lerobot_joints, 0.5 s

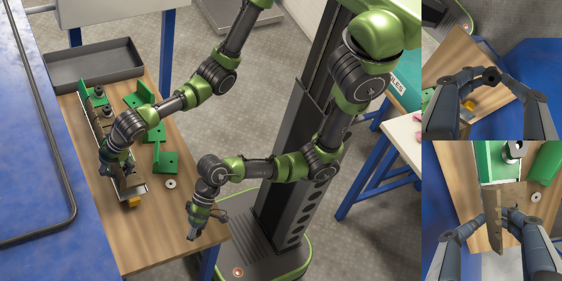R joints -16 18 79 -11 -66 -160, 600 -83 984, -12 0 -99, -99 3 12, 16, tips 0 -17 144, 12 16 147, -12 16 146. L joints -9 -6 113 -30 -80 -131, 465 216 1018, -1 0 -100, 75 66 0, 25, tips 0 22 145, 12 -20 146, -12 -20 146. Torso joints 816. Base. Camera 900 852 2438, -35 -51 -79, -89 44 11
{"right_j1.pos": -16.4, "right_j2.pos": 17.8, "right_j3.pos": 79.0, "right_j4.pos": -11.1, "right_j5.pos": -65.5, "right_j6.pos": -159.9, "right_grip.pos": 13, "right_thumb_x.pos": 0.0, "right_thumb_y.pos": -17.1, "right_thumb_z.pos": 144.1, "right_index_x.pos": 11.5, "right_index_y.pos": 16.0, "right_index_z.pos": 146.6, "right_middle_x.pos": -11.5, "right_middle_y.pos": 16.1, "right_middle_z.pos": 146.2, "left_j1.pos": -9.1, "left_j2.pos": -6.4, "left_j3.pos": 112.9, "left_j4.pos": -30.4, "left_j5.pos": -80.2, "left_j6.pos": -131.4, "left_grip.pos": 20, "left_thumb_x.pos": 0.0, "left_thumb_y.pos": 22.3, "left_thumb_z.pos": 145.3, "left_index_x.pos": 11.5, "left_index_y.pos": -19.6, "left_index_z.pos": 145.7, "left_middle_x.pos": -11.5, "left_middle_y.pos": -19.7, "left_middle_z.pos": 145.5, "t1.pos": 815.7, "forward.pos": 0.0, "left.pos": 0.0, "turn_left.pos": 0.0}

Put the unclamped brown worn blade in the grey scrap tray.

{"right_j1.pos": -13.9, "right_j2.pos": 18.2, "right_j3.pos": 97.1, "right_j4.pos": -12.3, "right_j5.pos": -84.3, "right_j6.pos": -159.8, "right_grip.pos": 1, "right_thumb_x.pos": 0.0, "right_thumb_y.pos": 3.7, "right_thumb_z.pos": 134.2, "right_index_x.pos": 11.5, "right_index_y.pos": -2.6, "right_index_z.pos": 138.0, "right_middle_x.pos": -11.5, "right_middle_y.pos": -2.5, "right_middle_z.pos": 138.7, "left_j1.pos": -9.1, "left_j2.pos": -6.4, "left_j3.pos": 113.0, "left_j4.pos": -30.4, "left_j5.pos": -80.3, "left_j6.pos": -131.3, "left_grip.pos": 8, "left_thumb_x.pos": 0.0, "left_thumb_y.pos": -1.3, "left_thumb_z.pos": 135.6, "left_index_x.pos": 11.5, "left_index_y.pos": -2.3, "left_index_z.pos": 138.7, "left_middle_x.pos": -11.5, "left_middle_y.pos": -1.4, "left_middle_z.pos": 138.5, "t1.pos": 815.9, "forward.pos": 0.0, "left.pos": 0.1, "turn_left.pos": 0.0}
